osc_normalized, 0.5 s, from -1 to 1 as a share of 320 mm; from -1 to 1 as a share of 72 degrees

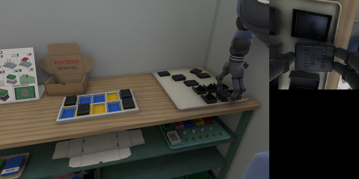R -299 -681 48, 0 0 -100, -1 100 0, 72, tips 0 -47 176, 15 47 178, -15 47 178. Base. Camera 337 -80 498, -20 -85 -49, -97 24 -2

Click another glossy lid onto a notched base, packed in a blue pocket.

[0.002, 0.002, -0.057, 0.000, 0.000, 0.000, 0.25, 0.000, 0.000, 0.000, 0.000, 0.000, 0.000, 0.000, 0.000, 0.000, 0.000, 0.000, 0.000]
